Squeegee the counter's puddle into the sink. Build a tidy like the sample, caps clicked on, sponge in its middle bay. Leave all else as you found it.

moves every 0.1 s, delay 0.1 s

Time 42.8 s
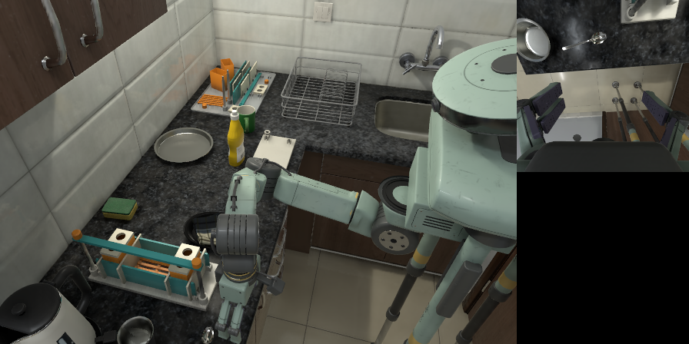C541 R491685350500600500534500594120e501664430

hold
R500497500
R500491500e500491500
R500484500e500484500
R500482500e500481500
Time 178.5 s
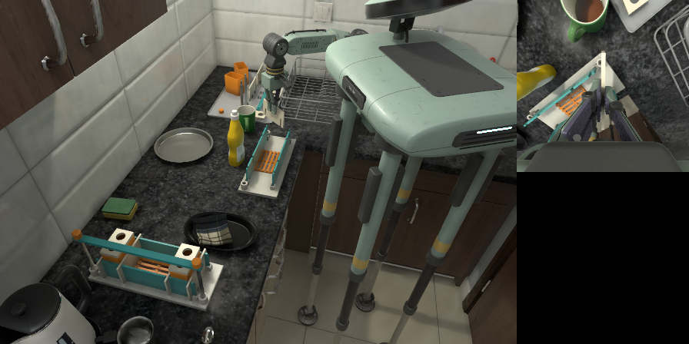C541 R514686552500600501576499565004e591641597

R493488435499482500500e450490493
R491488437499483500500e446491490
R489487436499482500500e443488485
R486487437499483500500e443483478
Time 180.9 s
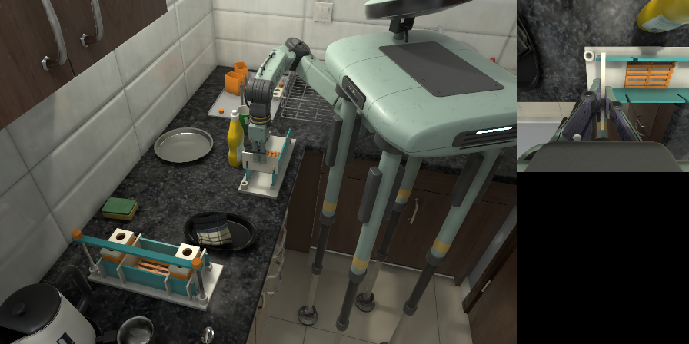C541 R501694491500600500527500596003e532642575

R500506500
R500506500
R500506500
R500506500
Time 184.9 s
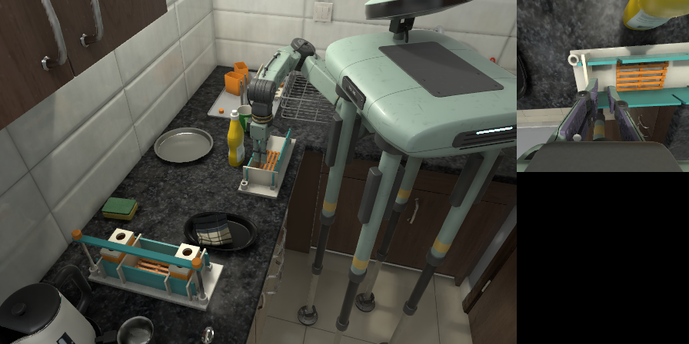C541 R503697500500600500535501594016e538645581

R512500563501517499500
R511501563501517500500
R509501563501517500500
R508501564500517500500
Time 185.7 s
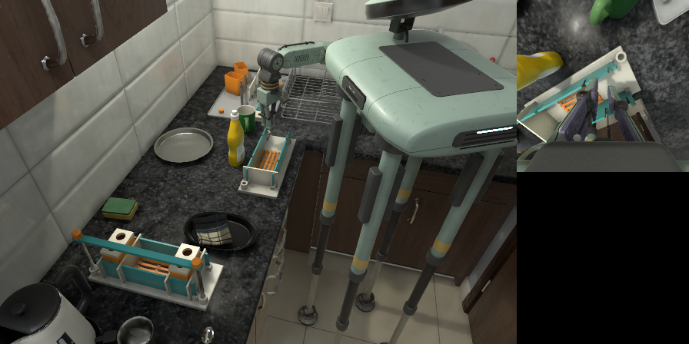C541 R510697551500600499574500567016e583652600

R498501565501518500500e531485496
R497500564501517500500e521488496
R495500565501517500500e512496498
R494500563501517500500
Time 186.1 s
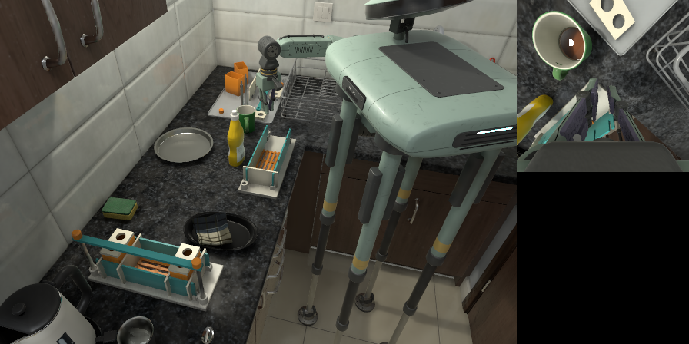C541 R509697578500600499588500547016e596649599

R492500563501518500500
R490500563501518500500
R489501562501517500500e488500501
R487501563501517500500e482497500
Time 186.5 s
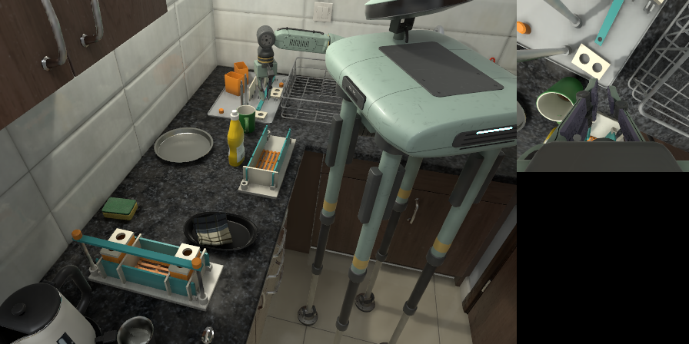C541 R506697607500600499598500520016e594650599

R484500563502517500500
R482500561502517500500
R480501562501517501500
R480503560501516501500e457502496
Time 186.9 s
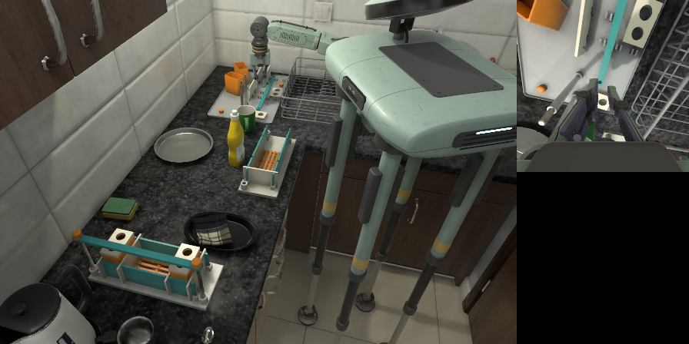C541 R501697629501600499600499499016e586651599

R481505554502515500500
R483506546502513500500
R487511533502509500500
R491513520502505500500
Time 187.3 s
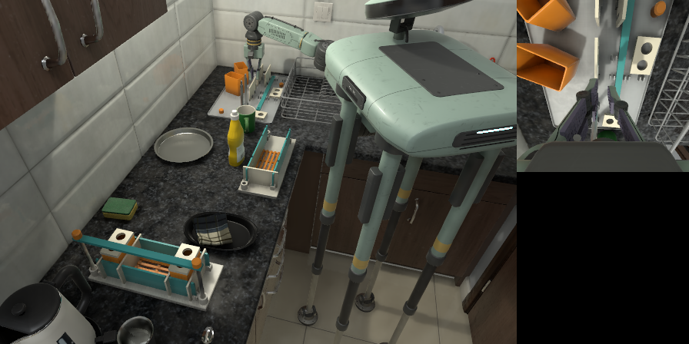C541 R495699651500600498598499479016e567652597

R494509508502502500500
hold
hold
hold
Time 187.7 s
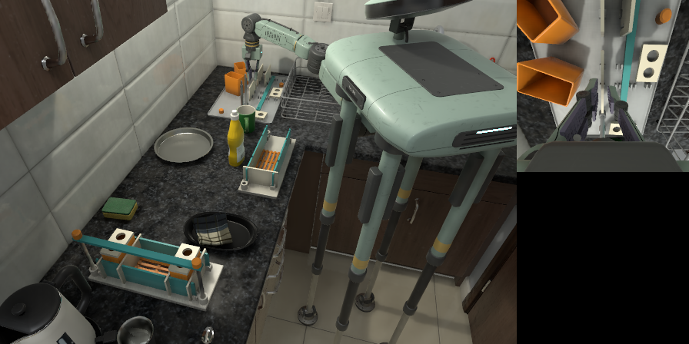C541 R493702654500600500597500476016e560655595

hold
R500501500
R500508500
R500515500
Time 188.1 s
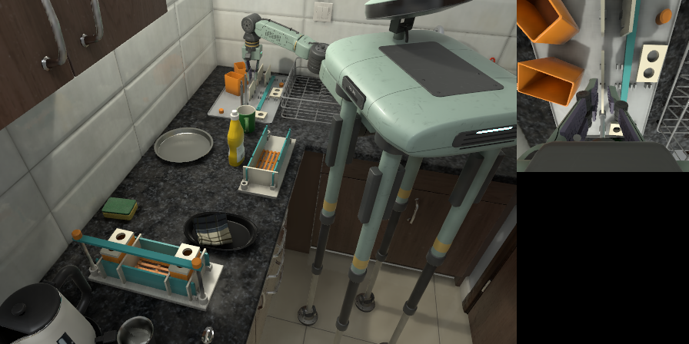C541 R493703654500600500597500476016e561655596

R499519500
R499518500
R500516500
R500513500
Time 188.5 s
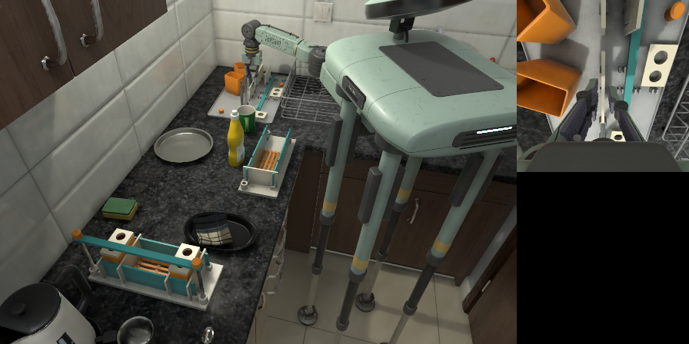C541 R493709654500600500597500476016e561658596

R500508500
R500503500
hold
hold
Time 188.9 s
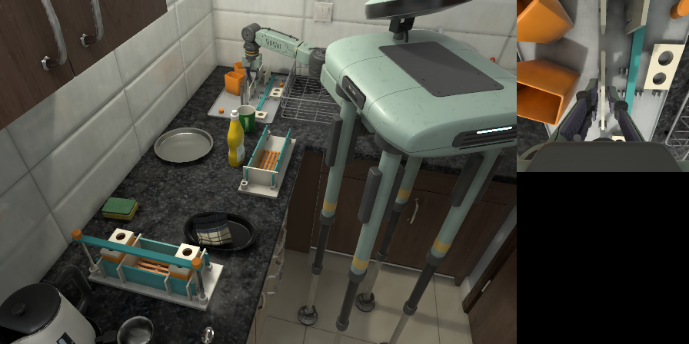C541 R493712654500600500597500476016e562660597

R500500500500500501484
R501500500
hold
hold
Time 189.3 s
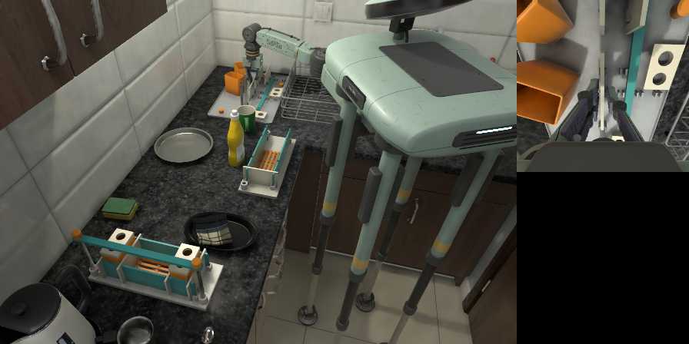C541 R493712654499600500597501476009e563660597

hold
hold
R500499500
R500496500e499493499
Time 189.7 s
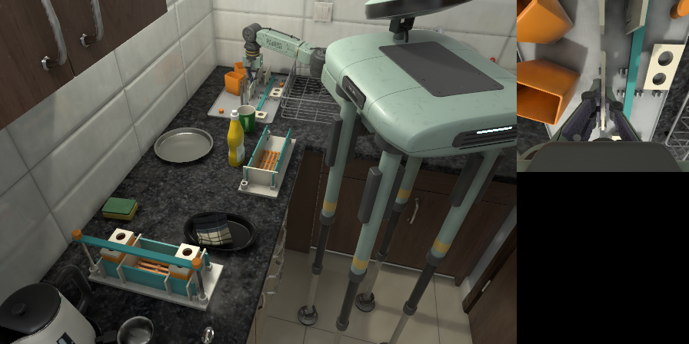C541 R493712654499600500597501476004e563660597

R500485499
R502473495500499500500
R507468480500494500500
R514472464500489499500
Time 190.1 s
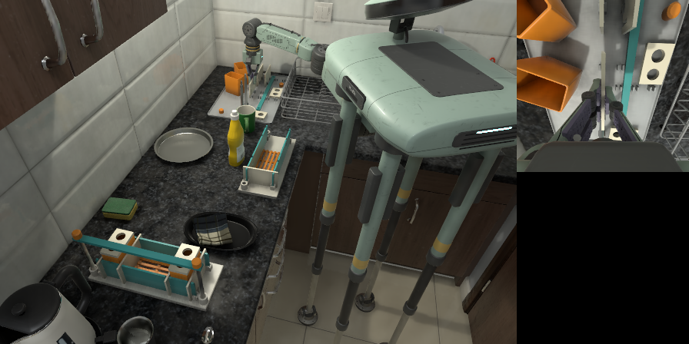C541 R493705652499600500597501477004e564656597

R519480451500485499500e548488507
R521487444499483500500e550489504
R521492441498482500500e544494502
R521492439498482500500e538495500
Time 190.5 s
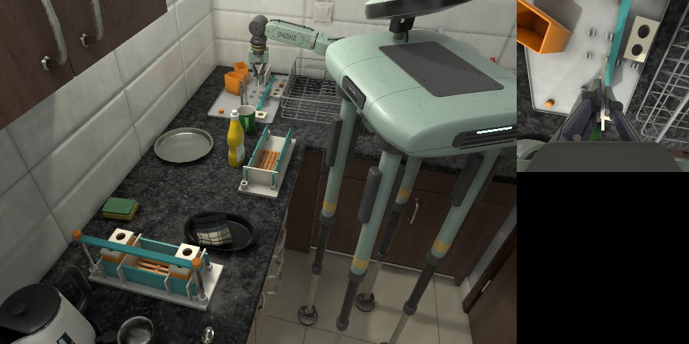C541 R502697629499600502600501502004e587650599

R518492439498482499500e531495498
R516492438499481499500e523496498
R513492437499481499500e517497498
R511491436499481500500e512497498
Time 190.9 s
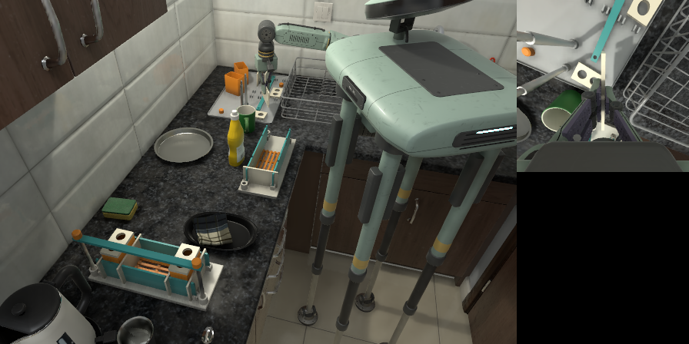C541 R508694607500600501597500525003e596649599

R509491437498481500500e505495498
R507491437498481499500e499495499
R505491437499481499500e493494499
R504492434499480500500e487494499
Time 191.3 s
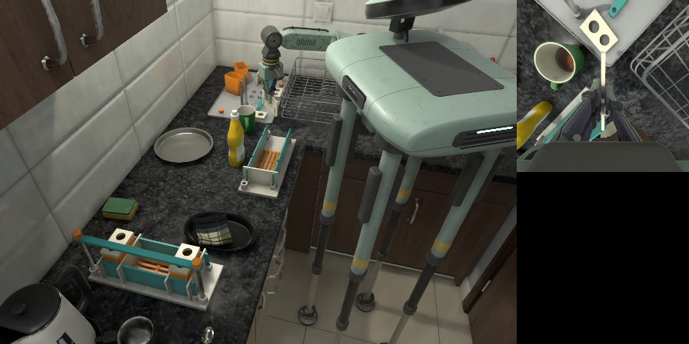C541 R512690581500600501587500550003e599646598

R502492435499481500500e481492499
R501491435499481500500e474491499
R499491435499481499500e467490498
R496491435499481499500e460489496
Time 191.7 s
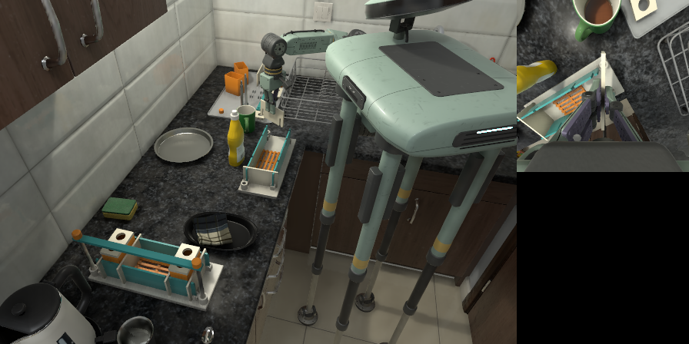C541 R513687555500600501571499571003e592643597

R493491435499481500500e454487492
R491491436499481500500e451485488
R490493435498481500500e446485483
R489496437499482500500
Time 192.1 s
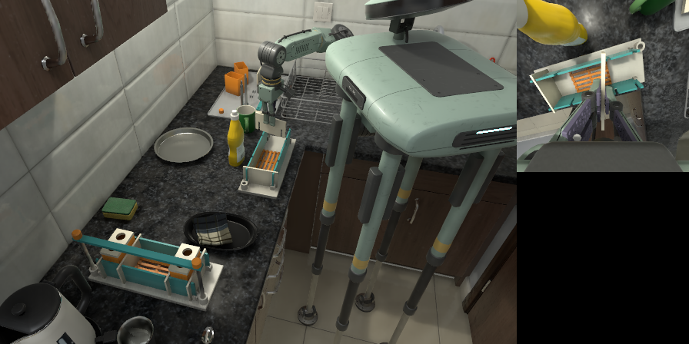C541 R510684529500600501549499587003e574637594

R489503443499484500500e443501481
R490511450499486500500e444514482
R493518468499490500500
R496519484
